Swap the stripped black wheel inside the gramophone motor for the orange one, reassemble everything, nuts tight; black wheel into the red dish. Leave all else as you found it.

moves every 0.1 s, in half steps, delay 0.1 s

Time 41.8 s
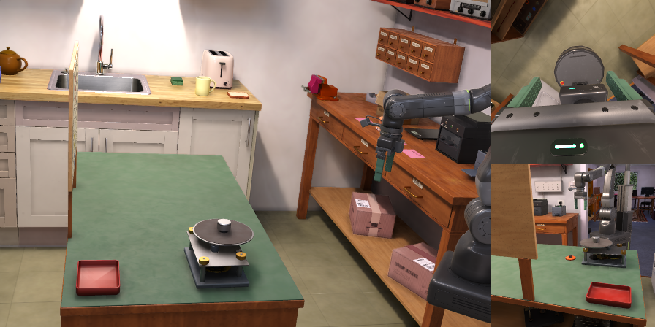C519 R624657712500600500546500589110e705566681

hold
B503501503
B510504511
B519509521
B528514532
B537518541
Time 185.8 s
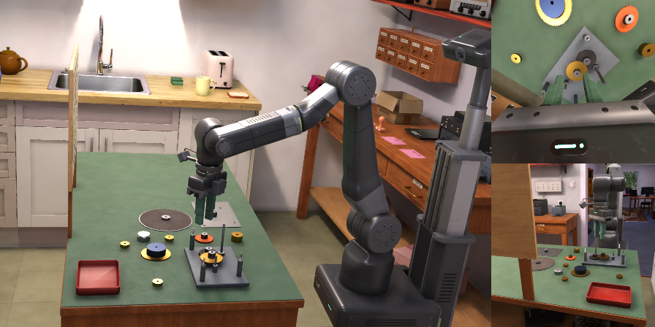C519 R491670621499600500553500585033e574572636

R517568496
R507562498
R503544500
R502522501
hold
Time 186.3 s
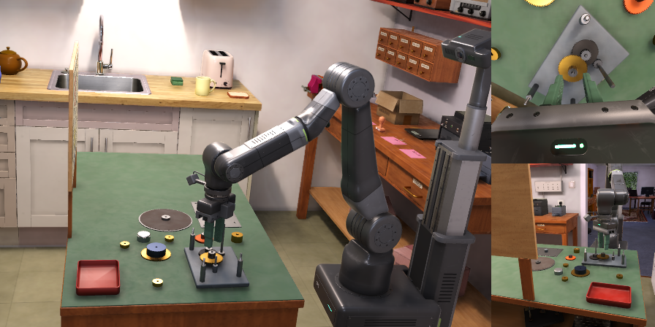C519 R496685619500600500554500584033e571574633

hold
hold
R502508501
R502520501
R501526498
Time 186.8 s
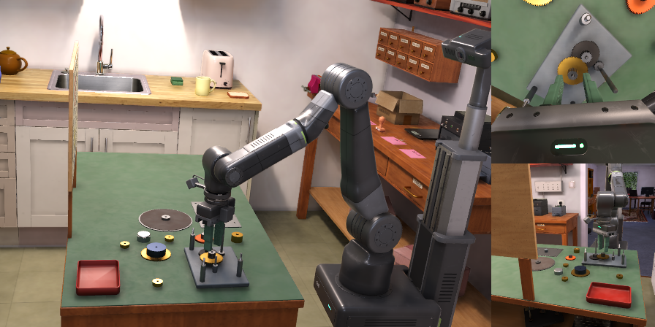C519 R496688619500600500554500584033e570574633

R503524500
R502520501499500502500
R502514501
R502506501
hold
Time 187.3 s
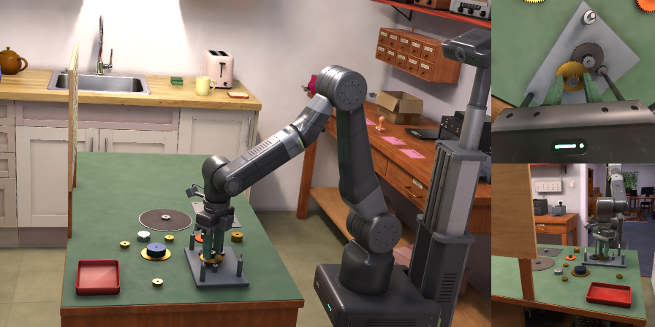C519 R496693619500600500554500584033e567576632

R502498501500500500467
hold
hold
hold
hold
hold
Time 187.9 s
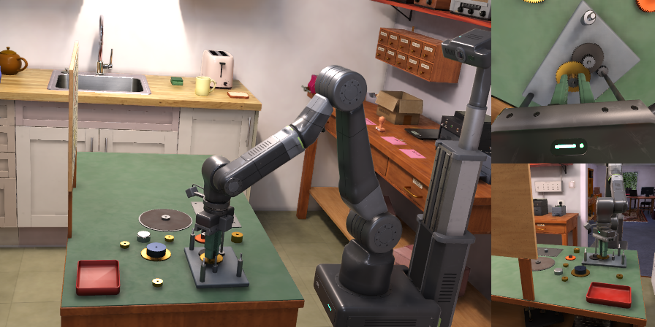C519 R496693619500600500554500584016e567576632

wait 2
R503484500
R503468500
R502460501
R498460499500498500500
R483468493500492500500
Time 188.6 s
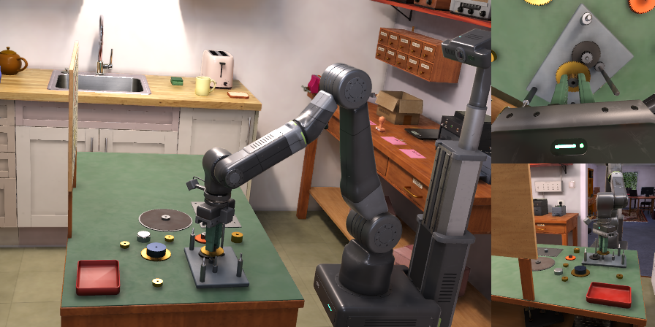C519 R496687619500600500554500584016e570574633

R464478484500482500500
R439496476500470500500
R420514467500460500500
R418538466500460500500
R430554471500464503500
